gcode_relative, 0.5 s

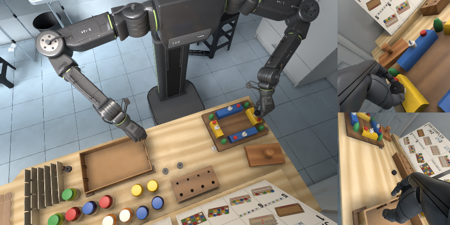R 399 -334 75, 0 0 -100, 78 63 0, 19, tips 13 17 104, 13 62 106, 5 36 62, -8 34 56, -18 33 50. L 469 254 36, 1 0 -100, -99 13 -1, 12, tips 15 -22 104, 12 -57 105, 5 -37 60, -9 -33 53, -18 -33 48. Base. Camera 695 -289 845, -42 14 -90, 33 94 -1

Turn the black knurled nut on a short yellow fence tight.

T1 G91 G1 X0.0 Y0.0 Z0.0 A0.0 B0.0 C0.0 S18.9
T2 G91 G1 X-0.5 Y0.3 Z0.1 A0.0 B0.3 C-20.2 S0.0
T2 M100 (thumb) -1.5 -0.4 0.2
T2 M100 (index) 0.8 1.3 -0.6
T2 M100 (middle) 0.1 -0.1 -4.1
T2 M100 (ring) 0.1 0.0 -2.6
T2 M100 (little) -0.3 -0.5 -2.9
